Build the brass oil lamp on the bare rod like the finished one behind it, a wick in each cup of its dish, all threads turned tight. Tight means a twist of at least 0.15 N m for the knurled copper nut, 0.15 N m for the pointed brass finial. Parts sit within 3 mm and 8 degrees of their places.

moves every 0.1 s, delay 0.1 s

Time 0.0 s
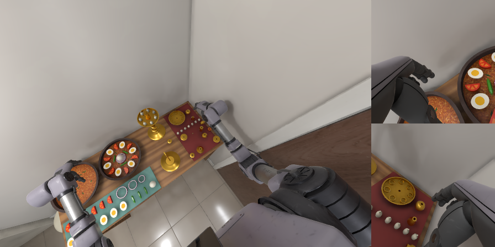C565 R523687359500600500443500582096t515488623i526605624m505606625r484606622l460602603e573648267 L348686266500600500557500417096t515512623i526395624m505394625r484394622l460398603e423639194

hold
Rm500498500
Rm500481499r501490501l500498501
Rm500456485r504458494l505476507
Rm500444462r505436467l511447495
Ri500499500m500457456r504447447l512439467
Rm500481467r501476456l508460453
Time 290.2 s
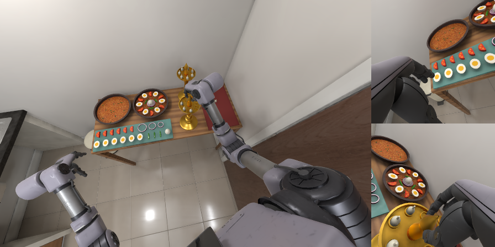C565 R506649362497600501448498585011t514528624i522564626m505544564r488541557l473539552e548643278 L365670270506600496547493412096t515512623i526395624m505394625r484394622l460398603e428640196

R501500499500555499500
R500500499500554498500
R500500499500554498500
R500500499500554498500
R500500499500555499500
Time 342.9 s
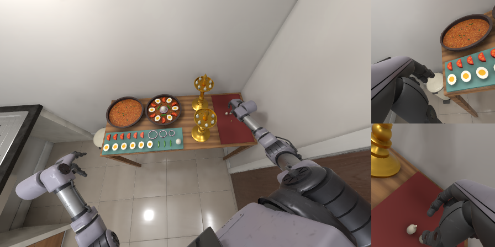C564 R592711382499600502486497599014t515526624i522567625m505543574r489540566l473537559e601634281 L366669272506600496547493412096t515512623i526395624m505394625r484394622l460398603e429639198

R503507503
hold
hold
hold
R494508498t500501500i500499500
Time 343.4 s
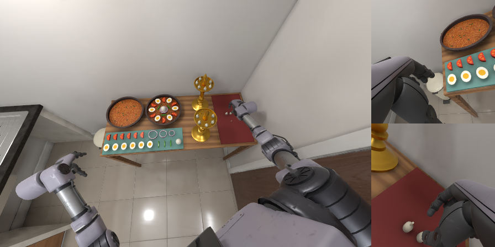C564 R593712383499600503486497599014t515526624i522567625m505543574r489540566l473537559e600634282 L366669272507600496547493412096t515512623i526395624m505394625r484394622l460398603e429639198

R488515496t501505499i500495499m500500499r500500499l500500499
R487519496t501500500i500499500m500500501r500500501l500501500
R491518497t501504499i500496499m500500499r500500499
R496515499t500498501i500502501m500500501r500500501l500500501
R498512499
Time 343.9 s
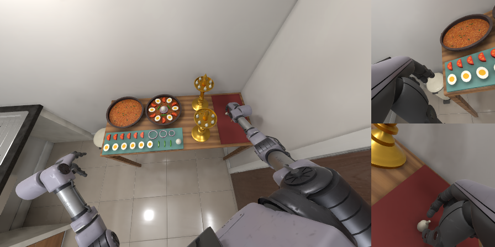C564 R588721381499600503486497599009t516529623i522564625m505543574r489540566l473538559e593637283 L366669272506600496547493412096t515512623i526395624m505394625r484394622l460398603e429639198

R499507500
R500502500
hold
hold
hold
hold
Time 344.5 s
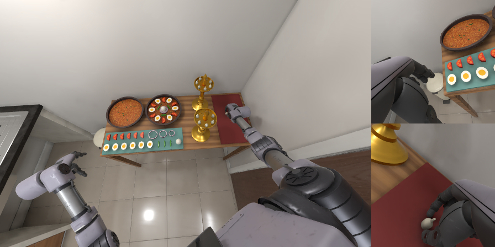C564 R588723381499600503486497599013t515527624i522566626m505543574r489540566l473537560e590637284 L366669272507600496547493412096t515512623i526395624m505394625r484394622l460398603e429639198

Rt500504500i500496500
Rt500506500i500494500
hold
Rt500505500i500494500
Rt500502499i500497499
Rt500506498i499493497m500500498r500500498l500500499
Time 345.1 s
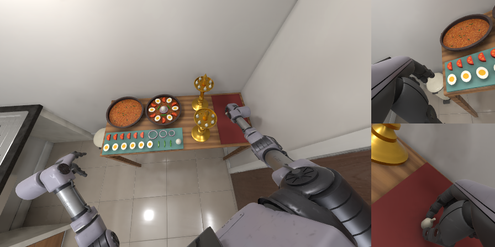C564 R588723381499600503486497599006t515531625i522561626m505543574r489540566l473537560e590637284 L366669272507600496547493412096t515512623i526395624m505394625r484394622l460398603e429639198

Rt501510497i499489496m500500497r500500497l500500497
Rt502512497i499489496m500500497
R500494500m500500497r500500497
R500483500i499489496m500500497r500500497l500500498
R495470499m500500497l500500498
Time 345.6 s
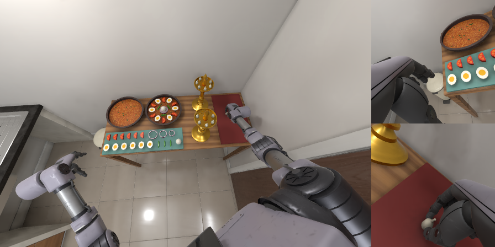C564 R588721381499600503486497599004t514532624i522559625m505543570r489540563l473537557e593637282 L366669272506600496547493412096t515512623i526395624m505394625r484394622l460398603e429639198

R486459498500499500500m500500497r500500497l500500498
R476453496500498500500m500500497l500500498
R469449494500497500500m500500497r500501497l500501498
R465448492499496501500
R463447490499494501500m500500497r500501498l500501498
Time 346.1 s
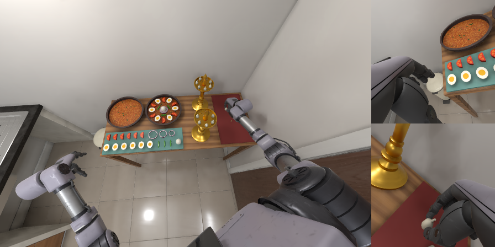C564 R577697379500600503483497598004t514532624i522559625m505543566r488541558l473538554e605634276 L366669272507600496547493412096t515512623i526395624m505394625r484394622l460398603e429639198

R463449488500493500500
R463451485500491500500m500501498r500501498l500501498
R461451482499488501500
R462452480499485501500
R462456476499480500500
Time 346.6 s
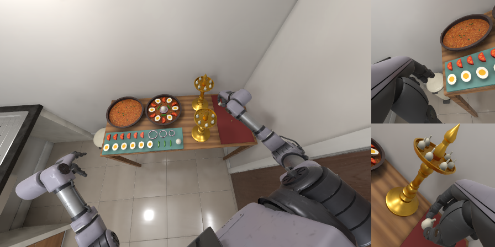C564 R556669371499600503466496594004t514532624i522559625m505544563r488542556l472539551e610630278 L366669272507600496547493412096t515512623i526395624m505394625r484394622l460398603e429639198

R462461471499475500500t504512496m500501500r500501500l500501500
R465469468499470500500
R472482468499467501500
R479494473499470501500
R487503481499478501500
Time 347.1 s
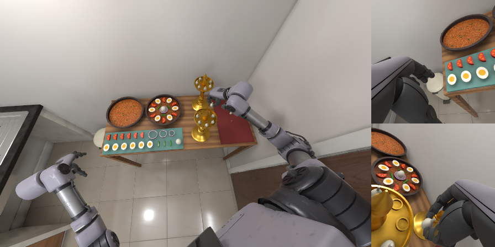C564 R540654356498600502429497570005t515532624i522559625m505545563r488543556l472540551e613625281 L366669272507600496547493412096t515512623i526395624m505394625r484394622l460398603e429639198

R493505490499486501500
R498503497
hold
hold
hold
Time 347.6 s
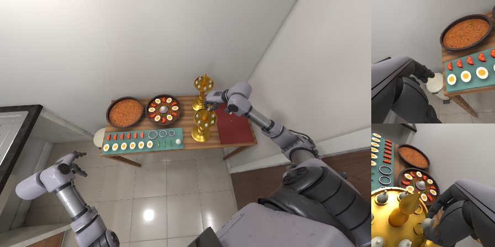C564 R536655350497600501415497553005t515532624i522559625m505545563r488543556l472540551e615624281 L366669272507600496547493412096t515512623i526395624m505394625r484394622l460398603e429639198

R499503501
R499507501
R499510500
R499511500
R500511500
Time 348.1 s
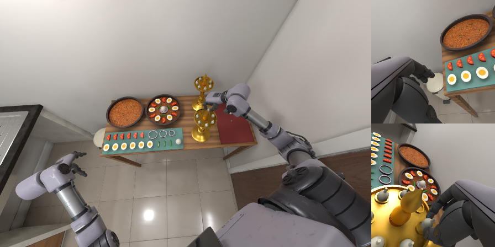C564 R536659351497600501415497553005t515532624i522559625m505545563r488543556l472540551e612627280 L366669272507600496547493412096t515512623i526395624m505394625r484394622l460398603e429639198

R500509500
R500505500
R500502500
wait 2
Rt501506498i499494498
Rt500501500i500499500
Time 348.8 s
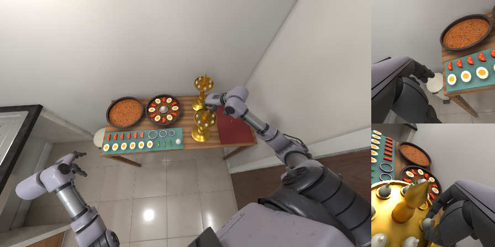C564 R536662351497600501415497553005t515532624i522559625m505545563r488543556l472540551e611629278 L366669272507600496547493412096t515512623i526395624m505394625r484394622l460398603e429639198

Rt500499500i500501500
Ri500501500
Rt500499500i500501500
Ri500501500
Rt501495500i501505500m500500501
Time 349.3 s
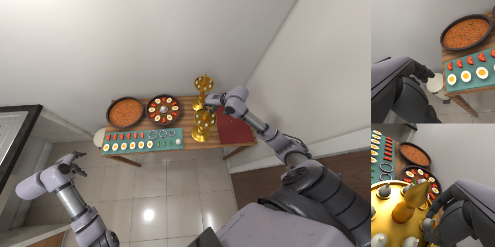C564 R536661351497600501415497553008t514530624i522561626m505545563r488543556l472540551e611629278 L366669272507600496547493412096t515512623i526395624m505394625r484394622l460398603e429639198

Ri501506500m500499505r500498504l500499504
Rm500498507r500497506l501498505
Rt500499500i500502500m500498508r500498507l501498506
Rm500500506r500499506l500499504
Rm500500504r500500504l500499503
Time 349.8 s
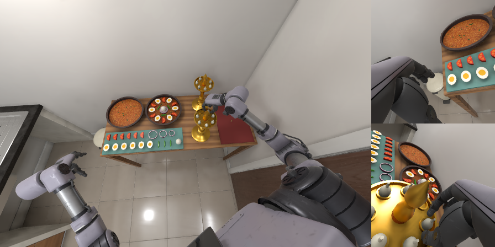C564 R536661351497600501415497553014t515526624i522567626m505543570r489540561l473538556e611629278 L366669272507600496547493412096t515512623i526395624m505394625r484394622l460398603e429639198

R500494500r500500503
R500483500
R501479502m500500501l500500501
R502483504500501500500
R506495511500504500500
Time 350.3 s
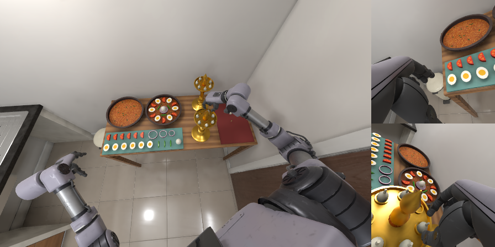C564 R536655351497600501415497553014t515526624i522567626m505543574r489540566l473537559e614624282 L366669272507600496547493412096t515512623i526395624m505394625r484394622l460398603e429639198

R513509523500506500500
R521522532500509500500
R530531537500511500500
R537538537501513500500
R540540533501514500500
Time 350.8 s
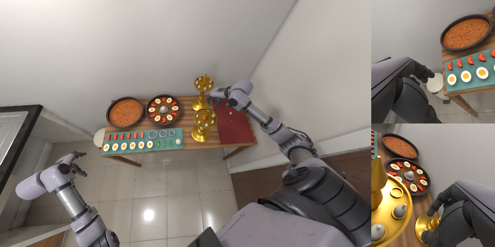C564 R545663364497600501423497564014t515526624i522567626m505543574r489540566l473537560e613624284 L366669272506600496547493412096t515512623i526395624m505394625r484394622l460398603e429639198

R544543528500515499500
R545543523501516499500
R547544518501516500500
R548545514501517500500
R550544512501518499500
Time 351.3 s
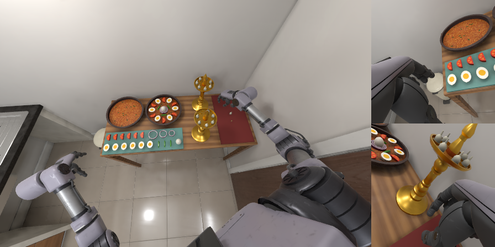C564 R571687379497600502446497584014t515526624i522567626m505543574r489540566l473537560e610627282 L366669272507600496547493412096t515512623i526395624m505394625r484394622l460398603e429639198

R550543509501518499500
R549541507500517499500
R547537506500515499500
R537529504501511499500
R525519502501507499500
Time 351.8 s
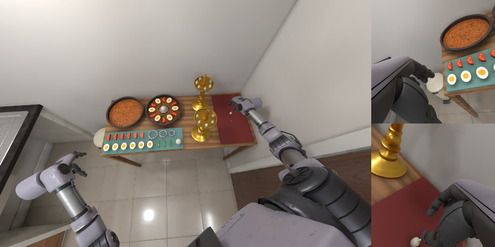C564 R597708384498600502473498596014t515526624i522567626m505543574r489540566l473537560e604630285 L366669272506600496547493412096t515512623i526395624m505394625r484394622l460398603e429639198

R513511500
hold
hold
R500500500
hold
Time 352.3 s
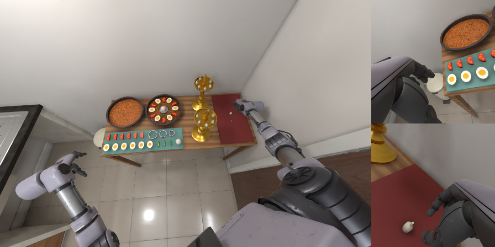C564 R602712384499600503477497597014t515526624i522567626m505543574r489540566l473537560e602630286 L366669272507600496547493412096t515512623i526395624m505394625r484394622l460398603e429639198

R497504499t500501500i500499500
R491511496
R488517494
R490519495
R494517498
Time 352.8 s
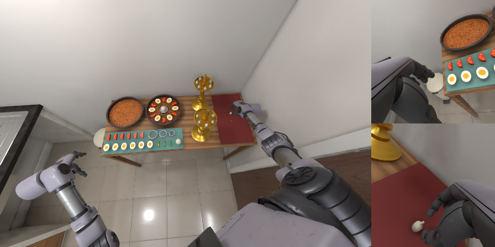C564 R598719382499600503477497597013t515527624i522566626m505543574r489540566l473537560e597632287 L366669272506600496547493412096t515512623i526395624m505394625r484394622l460398603e429639198

R497514499
R499509500
R500504500
hold
hold
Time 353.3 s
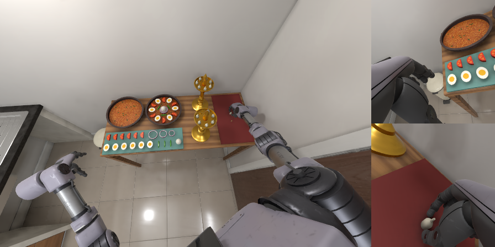C564 R597723382499600503477497597013t515527624i522566626m505543574r489540566l473537560e593633289 L366669272507600496547493412096t515512623i526395624m505394625r484394622l460398603e429639198

Rt500501500i500497500
Rt500504500i500494500
hold
Rt500504500i500494500
Rt500504500i500494500
Rt499500500i500497499
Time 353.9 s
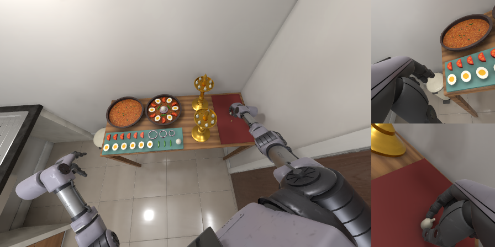C564 R597723382499600503477497597006t515530624i522560626m505543574r489540566l473537560e593633289 L366669272507600496547493412096t515512623i526395624m505394625r484394622l460398603e429639198

Rt500505499i499494498m500500499r500500499l500500499
Rt501509497i499491496m500500497r500500497l500500497
R500498500t502512496i499490496
R500488500i499490496m500500497r500500497
R498476500t502512497i499489496m500500497r500500497l500500498
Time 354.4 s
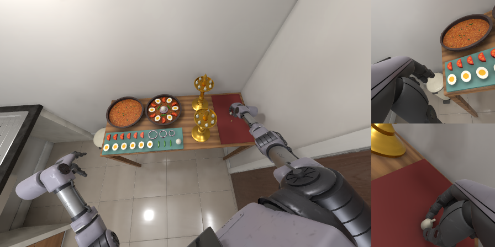C564 R597722382499600503477497597004t514531624i521559625m505543572r489540563l473537557e593633289 L366669272506600496547493412096t515512623i526395624m505394625r484394622l460398603e429639198

R488466499i499488496m500500497l500500498
R474458499500499500500m500500497r500500497l500500498
R463453497500497500500t503511497m500500497r500501497l500500498
R458452495500496501500
R455451493500494501500m500500497r500501497l500501498
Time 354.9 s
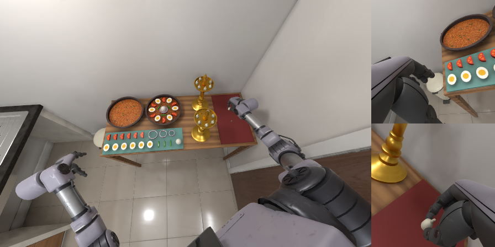C564 R582698380499600503474497596004t514532624i521558626m505543567r488541558l473537554e607631278 L366669272507600496547493412096t515512623i526395624m505394625r484394622l460398603e429639198

R453451492499491501500
R453452490499488500500
R453452488500484500500m500501498r500501499l500501498
R453455485499480501500
R451456482499475501500
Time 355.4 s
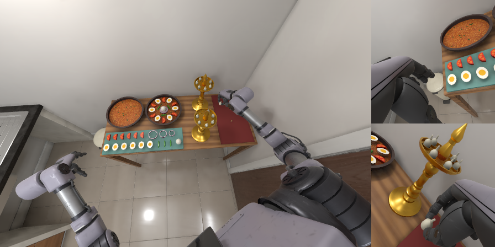C564 R560675375499600503454497589005t514532624i521558626m505544564r488542556l473539552e610629279 L366669272507600496547493412096t515512623i526395624m505394625r484394622l460398603e429639198

R452459479499469501500
R453463476499464500500
R459470476499461500500
R464478477499460501500
R470485477499460501500
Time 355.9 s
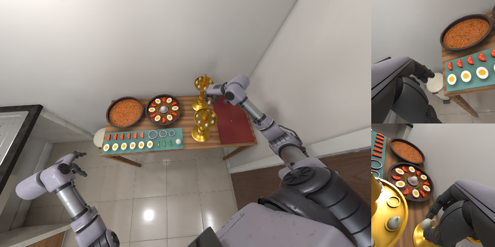C564 R534655362498600501409498540005t514532624i521558626m505544563r488542556l472539551e603627289 L366669272506600496547493412096t515512623i526395624m505394625r484394622l460398603e429639198

R474491478499460501500
R479497480499460501500
R484502482499463501500
R491505487499471501500t504512497l500501500
R496506492500481501500
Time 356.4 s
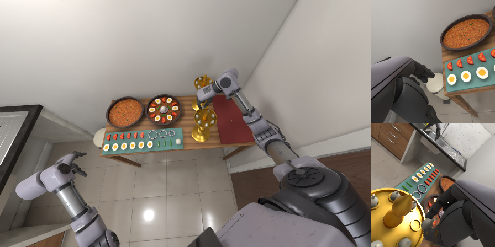C564 R525654351498600499403498476005t514532624i521558626m505544563r488543556l472539551e589630295 L366669272506600496547493412096t515512623i526395624m505394625r484394622l460398603e429639198

R498503496500491501500
hold
R500500500499499500500
hold
hold
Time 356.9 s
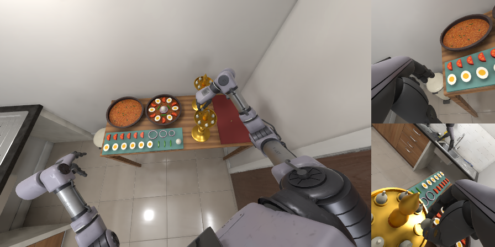C564 R525655350497600498406497467005t515532624i521559626m505544563r488542556l472540551e587630296 L366669272507600496547493412096t515512623i526395624m505394625r484394622l460398603e429639198

R499503501
R499507501
R499510500
R499512499
R499511500
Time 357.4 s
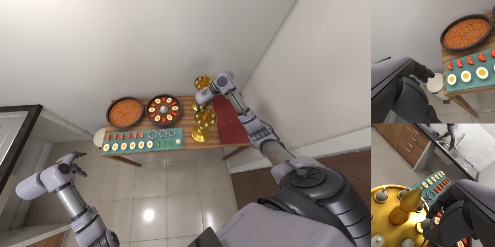C564 R524659350497600498406497467005t515532624i521559626m505544563r488543556l472540551e585632294 L366669272507600496547493412096t515512623i526395624m505394625r484394622l460398603e429639198

R500509500
R501505500
hold
hold
hold
Rt501506499i499494498
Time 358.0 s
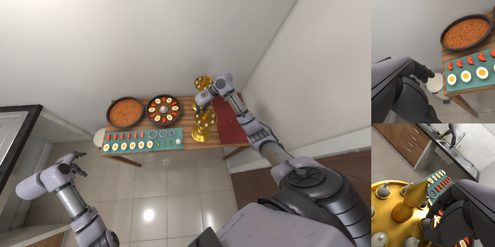C564 R524661350497600498406497467005t515532624i521559626m505544563r488543556l472540551e585633294 L366669272507600496547493412096t515512623i526395624m505394625r484394622l460398603e429639198

Rt501500500i500499500
Rt500499500i500501500
Ri500501500
Rt500500499i500501500
Rt500499500i500501500
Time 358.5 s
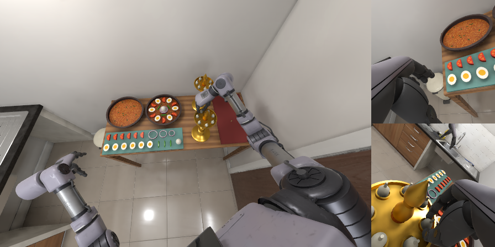C564 R524661350497600498406497467008t515530624i522561626m505544563r488543556l472540551e585633294 L366669272507600496547493412096t515512623i526395624m505394625r484394622l460398603e429639198

Rt500495500i500505500m500500501
Rt500495500i501507499m500499505r500498505l500499504
Ri501505500m500498507r500497506
Rt500499500m500499507r500498508l500499504
R500495500t500501500m500500506l500499504
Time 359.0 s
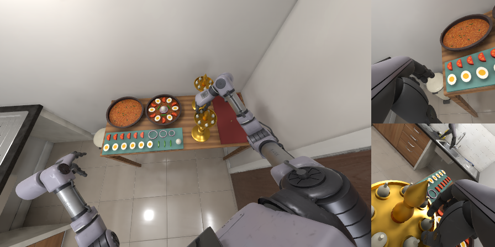C564 R524661350497600498406497467015t515525624i522567626m505543570r489540562l473539555e585633294 L366669272507600496547493412096t515512623i526395624m505394625r484394622l460398603e429639198

R500485500m500501504r500500504l500499504
R500478502l500499504
R499478504
R498484514m500500501
R498489528500499500500
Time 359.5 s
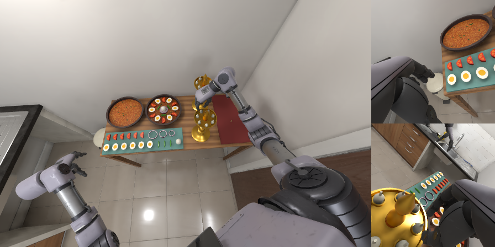C564 R524652353497600499406497467014t515526624i522567626m505544574r489540566l473538560e584629298 L366669272507600496547493412096t515512623i526395624m505394625r484394622l460398603e429639198

R497494538
R496499541
R497502536500501500500
R498502524
R499502513
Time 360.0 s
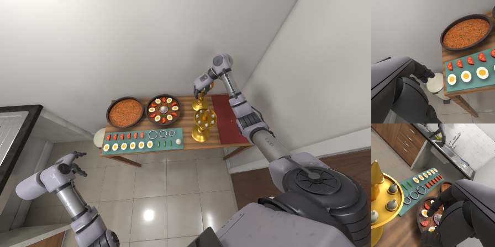C564 R523651372497600498406496467014t515526624i522567626m505543574r489540566l473538560e569621309 L366669272506600496547494412096t515512623i526395624m505394625r484394622l460398603e429639198

hold
R500500501
hold
hold
hold
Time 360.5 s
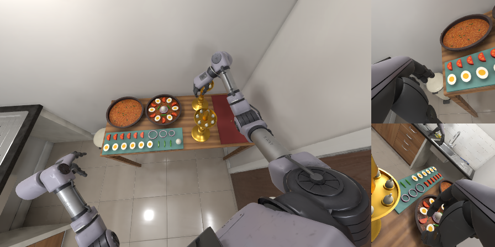C564 R522651373497600498406497467014t515526624i522567626m505543574r489540566l473538560e568620310 L366669272507600496547493412096t515512623i526395624m505394625r484394622l460398603e429639198

hold
hold
hold
hold
hold
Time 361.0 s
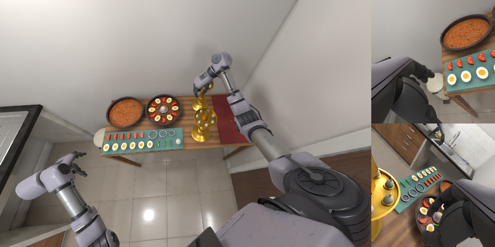C564 R522651373497600498406497467014t515526624i522567626m505543574r489540566l473538560e568620310 L366669272507600496547493412096t515512623i526395624m505394625r484394622l460398603e429639198

done
